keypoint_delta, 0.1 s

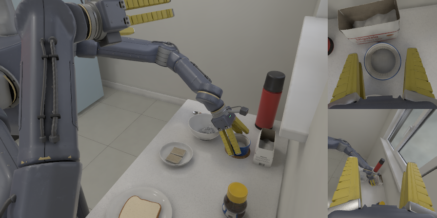R -37 127 593, 67 11 73, 71 -40 -59, 110. L 288 651 735, 54 79 -29, -47 0 -88, 110. Camera 687, -1 54 84, 100 2 0

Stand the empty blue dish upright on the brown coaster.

R500500500 L491468505497501496501501504
